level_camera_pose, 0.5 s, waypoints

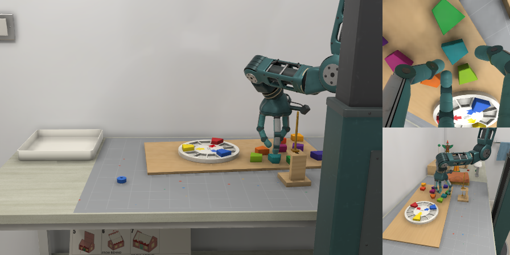R 254 437 1355, -1 100 0, -88 0 -47, 35, tips 0 -12 152, 47 27 153, -11 6 153. Base. Camera 497, 0 28 96, 100 -1 0
R564609589499600500412500453035t500500500i500500500m500500500 B500500500

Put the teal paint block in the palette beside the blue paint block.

R565615589500600501411500454036
